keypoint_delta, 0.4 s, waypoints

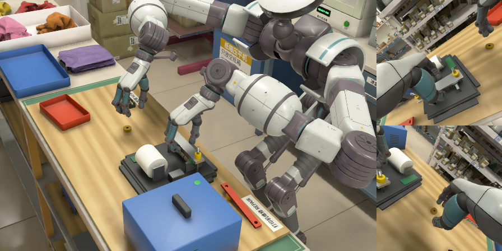R -159 863 1334, 0 100 0, -70 0 -72, 44, tips 22 26 153, 30 90 154, 6 90 154. L 15 867 1150, 0 100 -1, 86 0 52, 40, tips 21 -28 153, 30 -88 154, 6 -88 155. Base. Camera 1815, 2 57 82, 100 -3 0

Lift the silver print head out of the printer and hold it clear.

R499500501504501502498501496t500499500m500500500 L501500501489501493507500503t501491500i500509500m500508500 B500500500
